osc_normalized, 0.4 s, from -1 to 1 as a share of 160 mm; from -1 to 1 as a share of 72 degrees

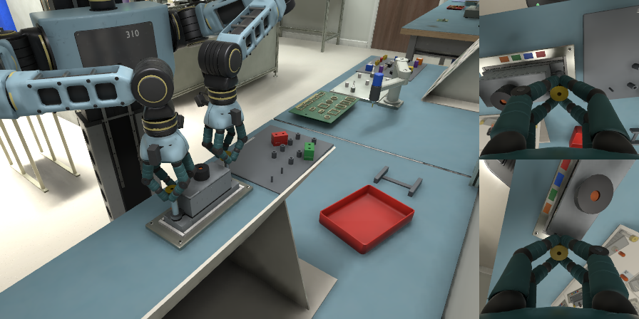R 491 -71 109, 0 0 -100, 74 67 0, 0, tips 19 -6 130, 19 9 131, -19 7 130, -19 -8 131. L 448 89 109, 0 0 -100, -13 99 0, 0, tips 19 8 131, 19 -7 130, -19 -8 130, -19 7 130. Base. Camera 997 -270 508, -68 50 -53, 60 80 -2

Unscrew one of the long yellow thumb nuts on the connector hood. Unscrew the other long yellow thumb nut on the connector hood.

[0.000, 0.002, -0.002, -0.004, 0.000, -0.662, 0.58, -0.004, -0.052, 0.003, 0.000, 0.047, 0.009, 0.000, 0.050, 0.006, 0.000, -0.053, 0.010, 0.000, -0.001, -0.002, 0.002, 0.000, -0.665, 0.58, -0.005, 0.045, 0.003, 0.000, -0.055, 0.005, 0.000, -0.046, 0.005, 0.000, 0.051, 0.004, 0.000, 0.000, 0.000]
